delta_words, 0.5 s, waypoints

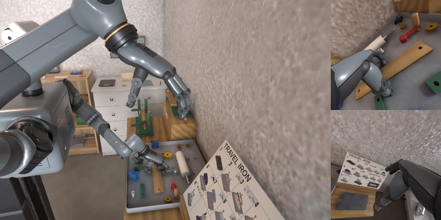R -18 186 405, 0 100 0, 98 0 -21, 96, tips 17 -13 122, 29 106 123, 6 107 125, -18 107 121. L -40 768 821, 0 100 -1, -99 0 -12, 28, tips 17 -16 108, 27 -77 109, 6 -44 75, -13 -40 67. Base. Camera 775, 0 44 90, 100 -1 0

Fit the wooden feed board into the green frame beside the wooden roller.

R right 0t500500500r500500500 L right 1 down 2t500500500i500500500m500500500r500500500
